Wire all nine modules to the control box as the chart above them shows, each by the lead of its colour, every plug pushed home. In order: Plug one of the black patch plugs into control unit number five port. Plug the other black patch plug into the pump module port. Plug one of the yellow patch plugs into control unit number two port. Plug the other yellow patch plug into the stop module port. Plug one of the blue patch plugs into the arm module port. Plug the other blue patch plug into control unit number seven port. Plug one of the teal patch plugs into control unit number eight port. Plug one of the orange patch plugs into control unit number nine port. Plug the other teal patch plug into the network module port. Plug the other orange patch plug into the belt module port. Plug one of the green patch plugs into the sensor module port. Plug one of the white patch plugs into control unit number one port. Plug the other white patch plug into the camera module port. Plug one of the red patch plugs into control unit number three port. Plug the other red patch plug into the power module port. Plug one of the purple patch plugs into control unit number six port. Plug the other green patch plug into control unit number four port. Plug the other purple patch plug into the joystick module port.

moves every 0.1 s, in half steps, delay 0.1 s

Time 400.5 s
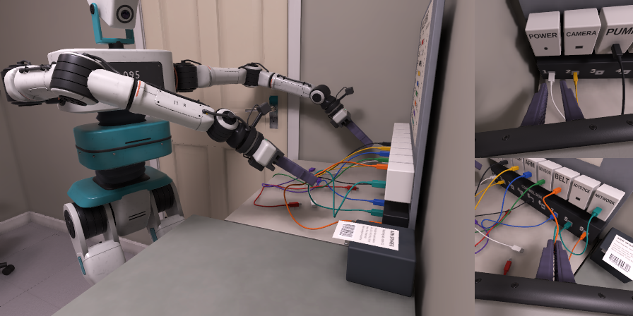C516 R544567430581557511514500401004e422501402 L620571531567571479470500405026e512504582

L419468455500494500500
Re501500498 L420482438500506500505e482508518
L421492430499512502500e486508512
L422494428499514502500e491504505
L422498426501514503500e501500498
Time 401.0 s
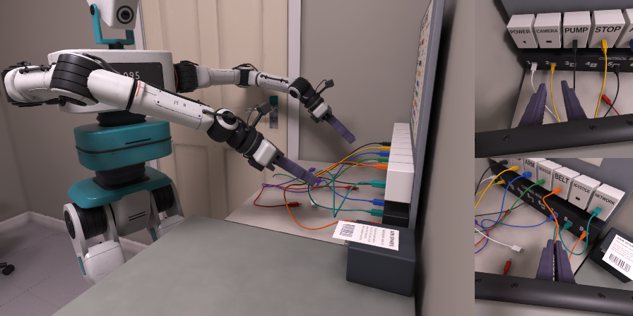C516 R544567430581557511514500401004e422501402 L598563519569570480472500404031e505505590

L423504425501516503503
L431512428500520500500
L438516435500524500500
L447520441499528502500
L453520446499534502500
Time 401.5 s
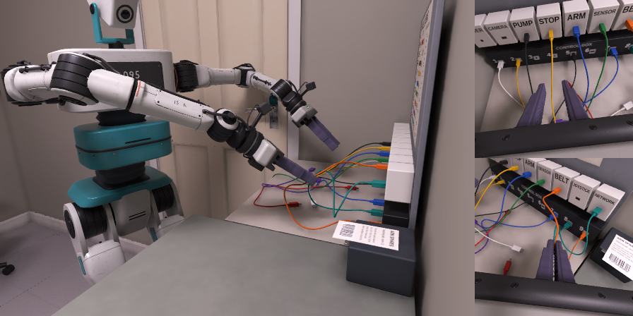C516 R544567430581557511514500401004e423500402 L578565499564570469457500410034e506505588

L458524450499536502500
L460526451500536500500
L460528451500536500500
L461532453499536502500
L463532454500536500500
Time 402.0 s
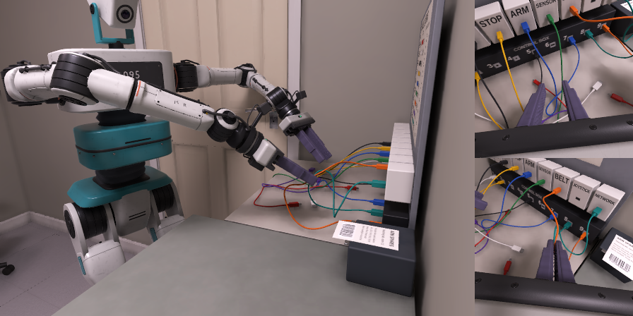C516 R544567430581557511514500401004e423500402 L566572485550571450430500429034e507505587

L461532453500536500500
L461532453500534500500
L462532456500534500500
L468526463500528500500
L475518472499522502500
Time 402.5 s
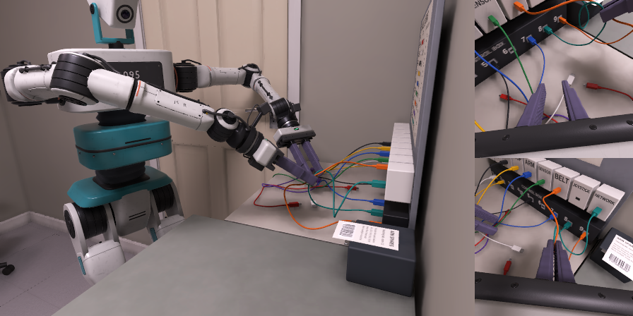C516 R544567430581557511514500401004e423500402 L555581472531571437410500457034e512505582

L485512485499512502500
L495504496500504500500
hold
hold
L502514486500506500500
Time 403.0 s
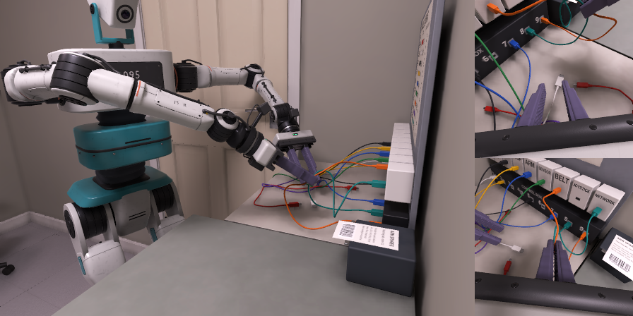C516 R544567430581557511514500401004e423500402 L552583469524571434406500466034e514506579

L502528470500514500497
L501534466500518500500e529500458
R500500500 L502530468500516500500e527498457
L504524476500510500500
L502522486
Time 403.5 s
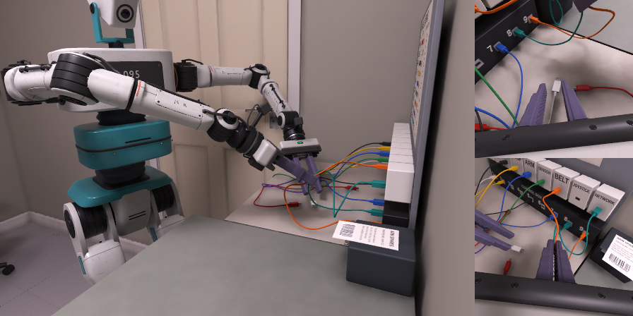C516 R544567430581557511513500401004e422500402 L552590462516571431403500477031e519506570

L500522489500502500500
L501520492
L502512494
hold
hold
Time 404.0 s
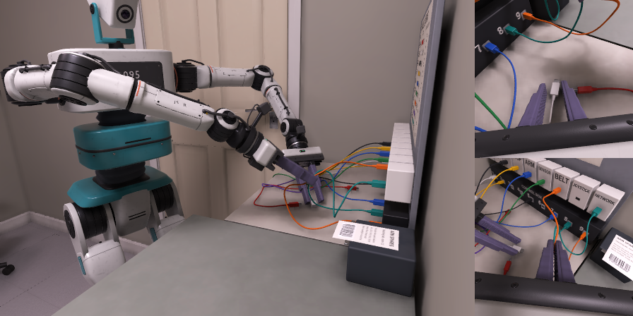C516 R544567430581557511514500401004e422500402 L552595459514571431402500480031e522507565

L500500500500500500469
hold
hold
hold
hold
hold
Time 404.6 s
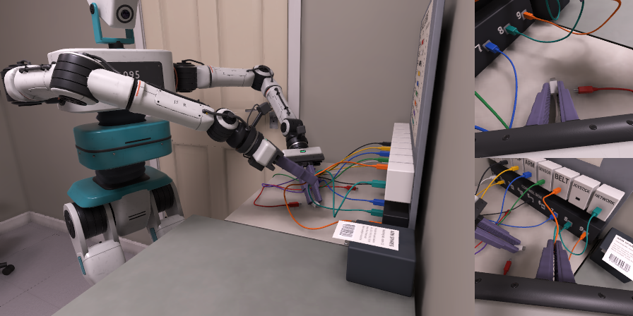C516 R544567430581557511514500401004e422500402 L552595459514571431402500480016e522507565

L499476513500492500500
L501452524500484500500
L504442532500482500500
L509446536500482500500
L519450543500476500500
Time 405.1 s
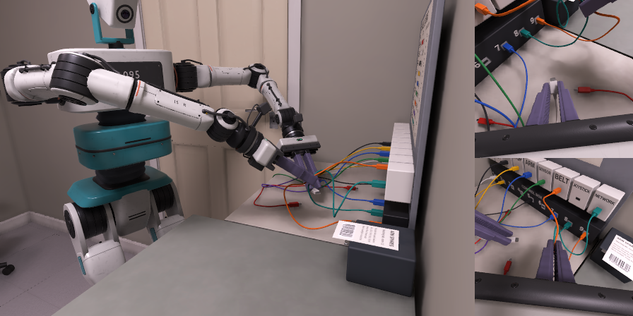C516 R544567430581557511514500401004e422500402 L553585464522571433405500469016e518505573

L525454549500470500500
L530452558500466500500
L535450567500464500500
L540450571500464500500
L542450572500464500500
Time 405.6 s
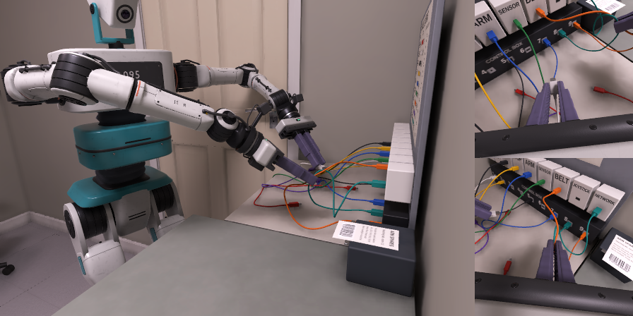C516 R544567430581557511514500401004e422500402 L561571480541571443419500441016e509505586

L545456575500466500500e463512530
L551462580500468500500
L557468582500472500500
L562472585500476500500
L566478586500478500500
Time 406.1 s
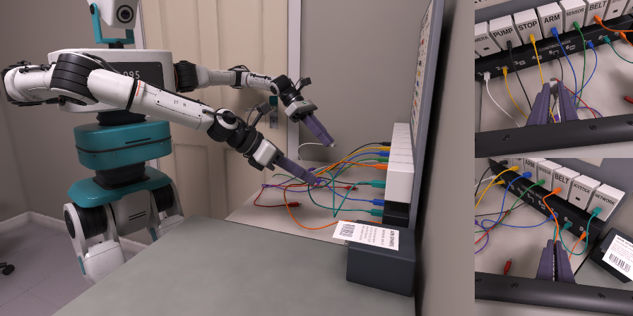C516 R544567430581557511514500401004e422500402 L576560502556571457440499420016e499507594

L570482586501478498500
L575486581501478498500e497506501
L581492571502480501500e513506490
L591502540
L598512509501498498500
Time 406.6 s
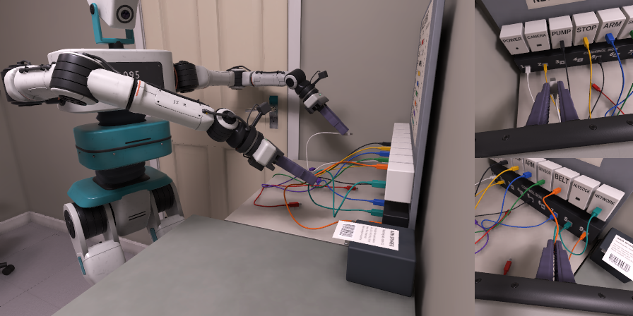C516 R544567430581557511514500401004e422500402 L597557523563571468456499410016e498508596

L592520488501502498500
L579518477
L565514473499502497500
L553510472
L543506475
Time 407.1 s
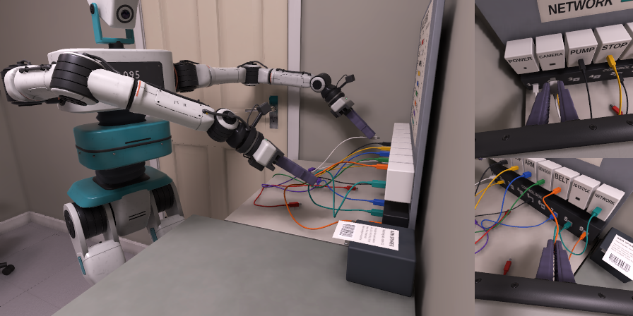C516 R544567430581557511513500401004e422500402 L619561519563571467454499411016e512504582

L533504479
L518500488
L506500496
hold
hold
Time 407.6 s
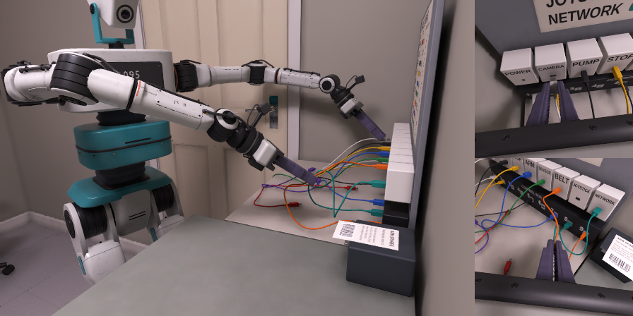C516 R544567430581557511514500401004e422500402 L625561515563570467454500411016e517503574

hold
L503500497
L507498494
L509498495
L509500495
L509500495
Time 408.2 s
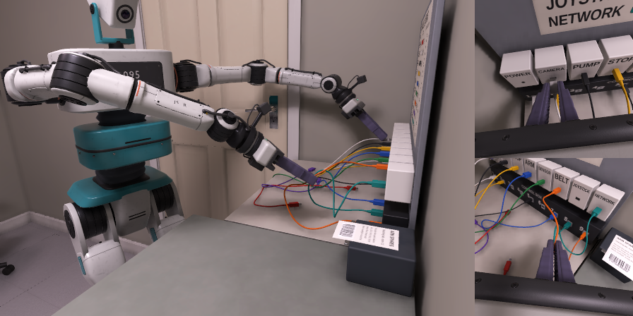C516 R544567430581557511514500401004e422500402 L626561515563570467454500411016e518503573

L509500495
L511500494
L514500493
L516500492
L519500491
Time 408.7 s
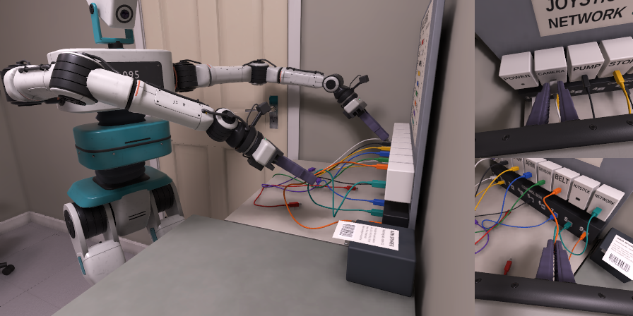C516 R544567431581557511514500401004e422500402 L627561514562571468454499411016e520502570

hold
hold
L503500499499500497500
hold
hold
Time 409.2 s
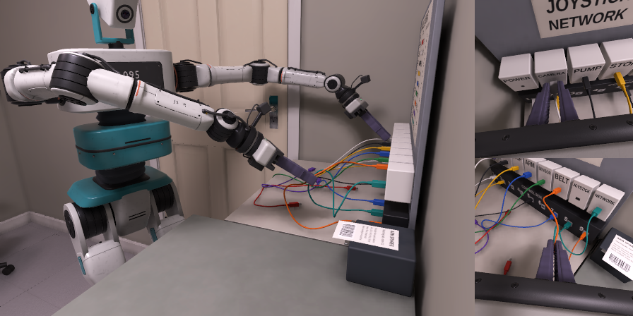C516 R544567430581557511514500401004e422500402 L628561513562571467454499411016e520502569

hold
hold
hold
L500500500500500500500
hold
hold
hold
L500500500500500500510
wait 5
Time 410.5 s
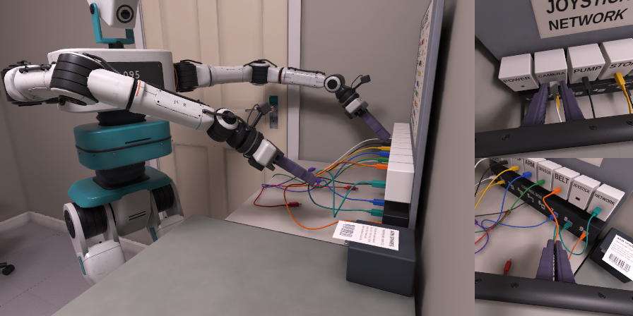C516 R544567430581557511514500401004e422500402 L628561513562571467454499411026e520502569

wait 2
R502516496500502500500
R505532493
R508538492500502500500
R506538492500504500500
R505536493
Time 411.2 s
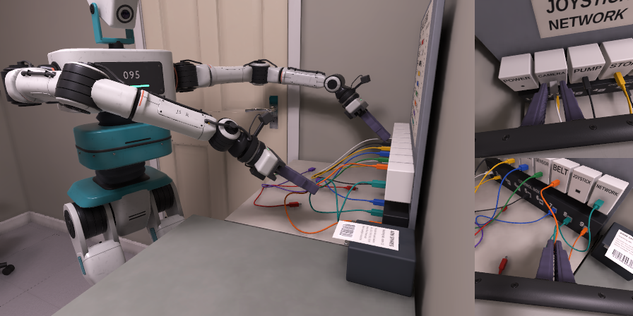C516 R545574429581557510512500401004e423505403 L628561514562571467454499411026e520502570

R505530493500504500540
R502518494500502500540
R501506498500500500540
R500502500500500500540
R500500500500500500540
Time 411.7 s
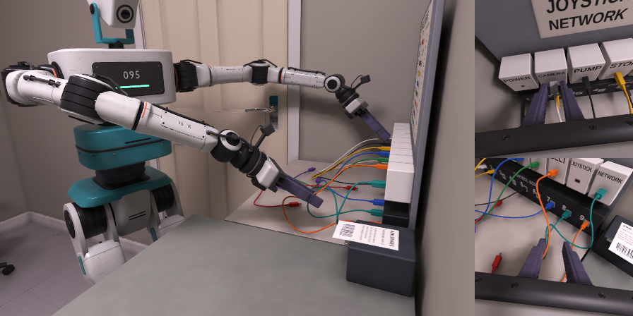C516 R546579428582557509510501401047e424510405 L628561514562571467454499411026e520502570

R501500498500500500525
hold
hold
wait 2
R486486498 L487480505499500497500
R471472497 L470460509501500498500
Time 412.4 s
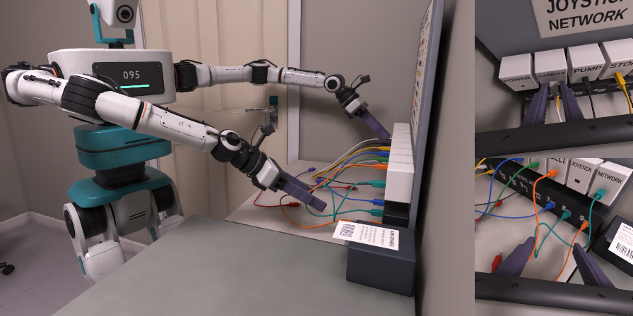C516 R545579428582557509511500401080e424510405 L628561514562571467454500411026e520502570

R463464495 L448458504500496500500
R462466497 L431472495500494500500
R461468495 L414486488500492500500
R457472493 L402490481500490500500
R448474489500496500500 L398494475500490500500
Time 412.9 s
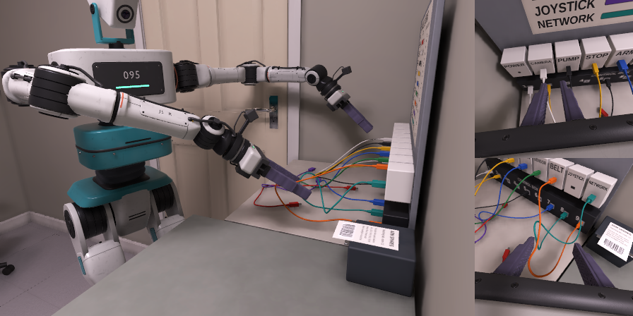C516 R534569426582557509510500401080e413505393 L607553513565570472460500408026e509504585

R437474485500494500500 L399500473501490503500
R423474481500492500500 L400508465501490503500
R412472478501490498500 L403516457499490502500
R405474478501488498500 L411526450499490502500
R404474480500488500500 L415534443501488503500
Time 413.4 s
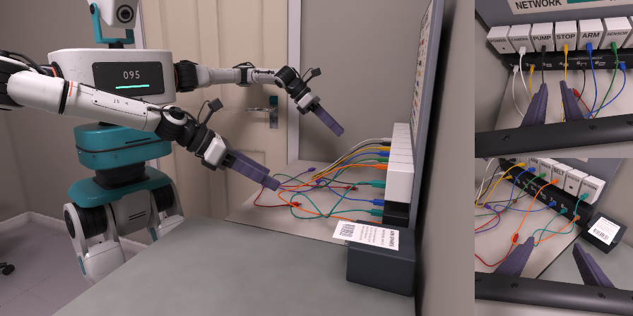C516 R514562422582556514517500401080e398500383 L582554504568570478469500405026e506504588

R404478480502488501500e408460472 L422540437501486503500
R402482481502488501500 L428544433500488500500
R400488484500486500500 L430544434500488500500
R399492488500482500500 L429544436499488502500
R397498492502478501500 L428542433499488502500
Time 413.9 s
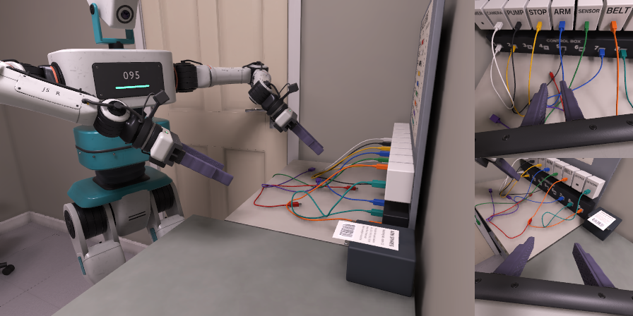C516 R487557417580555524528500404080e372489376 L561565487570570486480500402026e518504572

R401500493502478501500 L431540437500490500500e545492382
R424502494500484500500e460446518 L447532450500492500500e528488401
R446504499500488500500e462488508 L465520466500494500500
R456506501502488501500e459510500 L470522474501494503500
R460504498499490502500e455520499 L472518473499494502500
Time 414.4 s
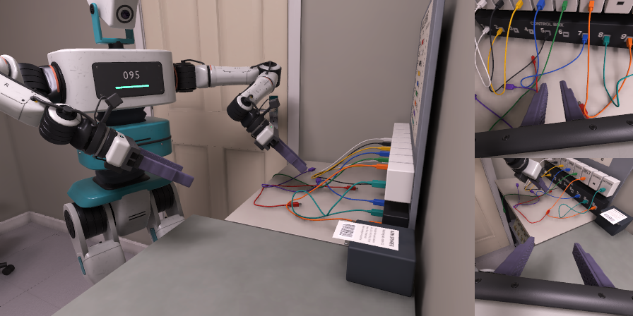C516 R466556416576554536543500410080e356475379 L546574473571570492489500401026e528505546

R456506497499490502500e448520500 L466520468499494502500
R451506499500490500500e445526503 L449530455500492500500
R455504499500490500500e448526504 L441536445500492500497
R475504498 L447532450500492500500
L463522465499494502500
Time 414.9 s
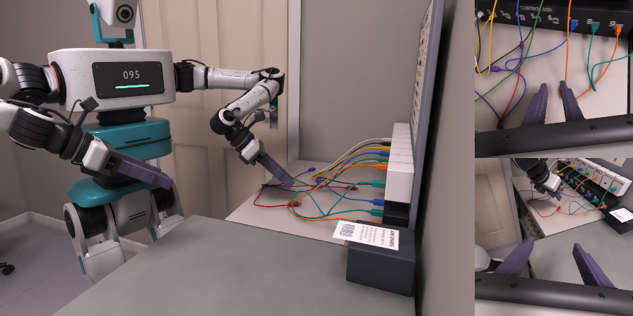C516 R454557416573554543551500414080e342482380 L534582462571570497496500400026e528510524

L483510484
R500500500 L495502496500500500500
hold
hold
hold
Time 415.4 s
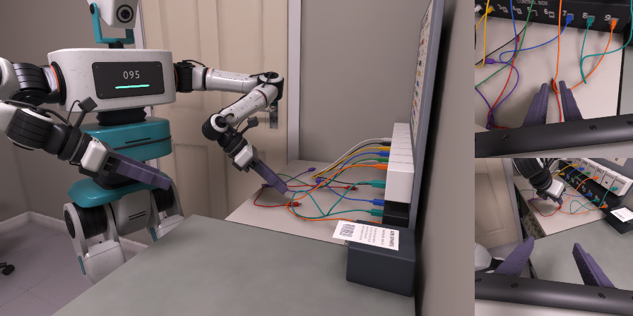C516 R454558416572554543551500414080e341482380 L530584458571571499498500400023e526514516

hold
L494512500499498508497
L486526496500496515494
L483532495501494518500
L483530495499494519493
L489526495499496513500e500502500
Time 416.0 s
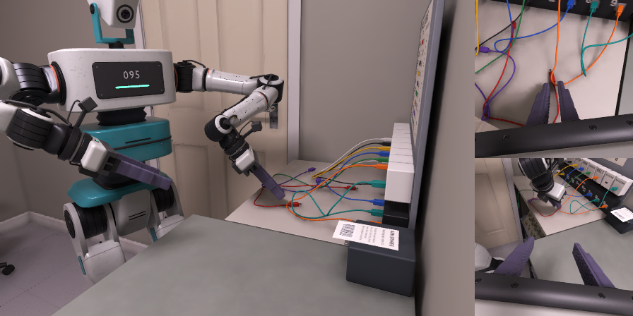C516 R454558416572554543551500414080e341482380 L527589458563578501502500400016e526515516

L496524498500498506500
L501522498
L504522502
L504514502
hold
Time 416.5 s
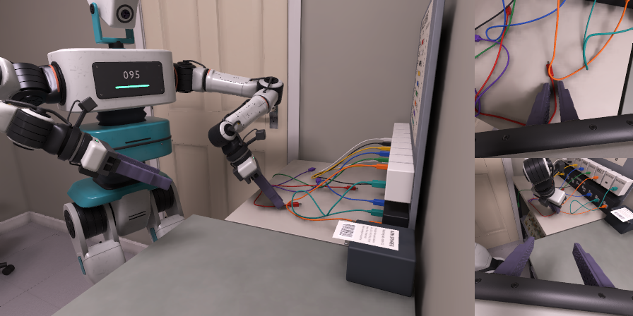C516 R454558416572554543551500414080e341482380 L527595457559581502503500400016e525517516

L500500500
L500500500500500500484
hold
hold
hold
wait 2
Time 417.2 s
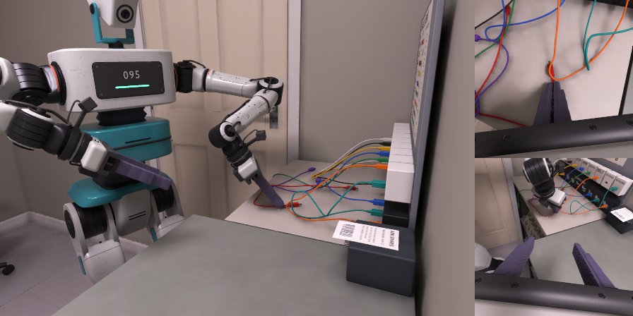C516 R454558416572554543551500414080e341482380 L527596457559581502503500400002e525518516

L484498502500506500500
L470498505500510500500
L466500509500510500500
L468500510502512501500
L472500510502512501500
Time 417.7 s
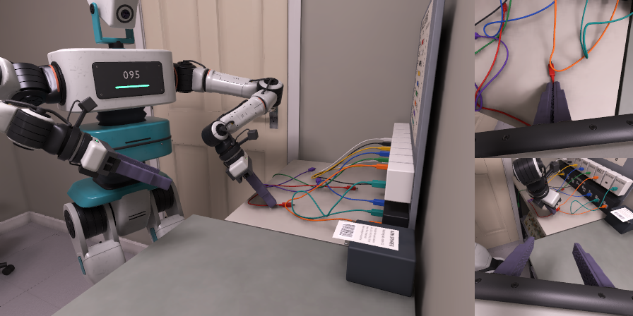C516 R454558416572554543551500414080e341482380 L521595459559581497496500400002e525518517

L476500510500512500500
L476500510500512500500
L476500512500512500500e501496503
L476500512500510500500
L478498510500510500522
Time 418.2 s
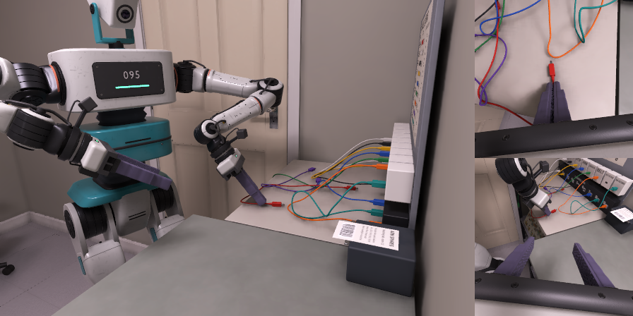C516 R454558416572554543551500414080e341482380 L513595462558581490483500401002e526518518

L488500508
L497502503
hold
L500500500
hold
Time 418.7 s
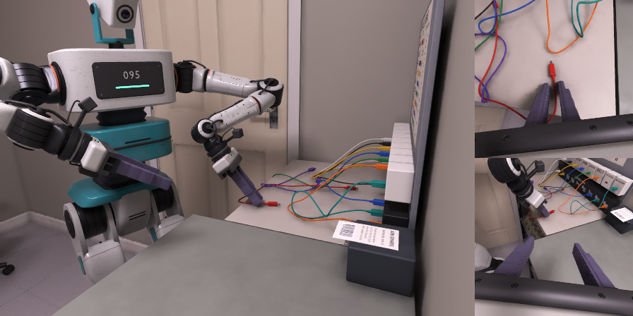C516 R454558416572554543551500414080e341482380 L511595463558581489481500402024e526519519

L500496500
L507486499500500496500
L512478496499500491500
L517478496497500486500
L520484498496498483500
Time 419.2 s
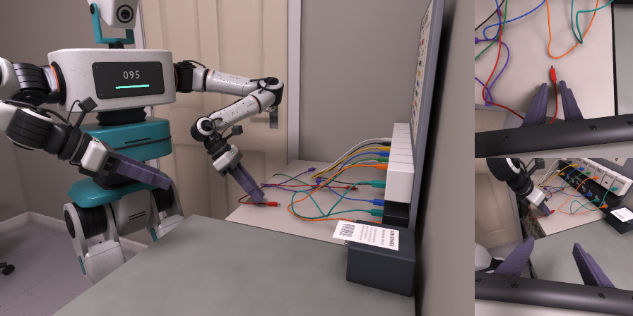C516 R454558416572554543551500414080e341482380 L513592463562578488481500402024e526518518

L520488498497498486500
L519490497498498488500
L512494498
L504498500499500497500
hold
